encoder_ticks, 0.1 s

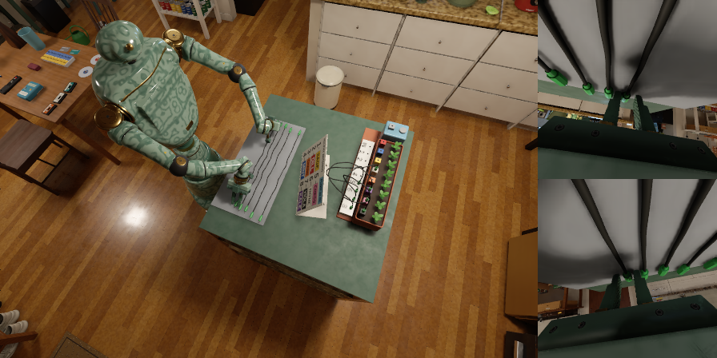R joints 68 10 -103 50 91 -118 1, 514 -257 905, 0 -70 -71, 100 0 -1, 22. L joints 71 12 -111 53 95 -114 1, 511 277 905, 0 71 -70, -100 0 0, 22. Torso joints 450. Base. Camera 932 -541 2093, -24 36 -90, 91 40 -9
2819,2162,879,2614,3080,705,2056,22,2860,2185,780,2650,3128,756,2062,22,450,0,0,2048

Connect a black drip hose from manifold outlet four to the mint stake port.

2818,2162,879,2615,3077,712,2054,0,2857,2185,782,2646,3125,765,2055,0,450,0,0,2048
